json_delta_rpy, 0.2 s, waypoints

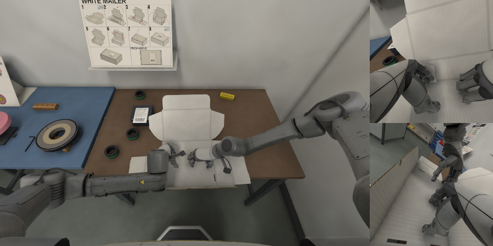R 461 -78 18, 1 0 -100, 23 97 1, 60, tips 12 13 134, 25 89 135, 7 89 135, -11 89 132. L 484 49 41, -2 -34 -94, -93 -35 14, 58, tips 12 -13 134, 25 -87 135, 7 -89 135, -11 -89 131. Base. Head 0 52. Camera 126 -1 780, 62 0 -78, 0 -100 0

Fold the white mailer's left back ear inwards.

{"right": {"position": {"x": -1.2, "y": 0.1, "z": -13.7}, "rotation": {"roll": 0.9, "pitch": 0.0, "yaw": 0.2}, "grip": 0.43, "thumb": {"thumb_x": 0.8, "thumb_y": 6.2, "thumb_z": 0.6}, "index": {"index_x": 0.0, "index_y": -1.2, "index_z": 0.0}, "middle": {"middle_x": 0.0, "middle_y": 0.6, "middle_z": 1.1}}, "left": {"position": {"x": 9.1, "y": -2.7, "z": -6.3}, "rotation": {"roll": 0.4, "pitch": 0.0, "yaw": 1.0}, "grip": 0.57, "thumb": {"thumb_x": -0.1, "thumb_y": -0.8, "thumb_z": 0.0}, "index": {"index_x": 0.0, "index_y": -1.4, "index_z": 0.5}, "middle": {"middle_x": 0.6, "middle_y": -0.4, "middle_z": 0.4}, "ring": {"ring_x": 0.0, "ring_y": 0.1, "ring_z": 0.0}}, "head": {"pan": -0.1, "tilt": 0.0}}
